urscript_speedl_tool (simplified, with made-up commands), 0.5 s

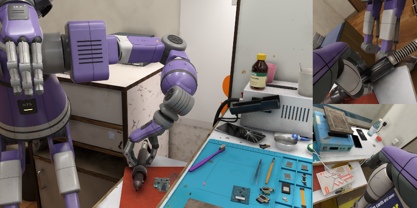R -226 169 572, 0 100 0, 34 0 -94, 96, tips 15 -12 123, 21 106 124, 4 106 125, -13 107 122. L -39 508 847, -1 99 -11, 100 0 -3, 28, tips 15 -28 123, 21 -70 125, 4 -72 124, -12 -72 122. Camera 1240, 0 36 93, 100 -1 0

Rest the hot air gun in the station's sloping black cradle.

right: speedl(in_tool([0.000, 0.000, 0.000, 0.00, 0.00, 0.00]), a=5)
right: rq_move(0)
right: set_thumb([0.000, 0.000, 0.000])
right: set_index([0.000, 0.000, 0.000])
right: set_middle([0.000, 0.000, 0.000])
right: set_ring([0.000, 0.000, 0.000])
left: speedl(in_tool([-0.005, 0.000, -0.048, 0.00, 0.00, 0.00]), a=5)
left: rq_move(225)
left: set_thumb([0.002, -0.016, -0.006])
left: set_index([0.000, 0.014, -0.004])
left: set_middle([0.000, 0.009, -0.002])
left: set_ring([0.000, 0.007, -0.003])
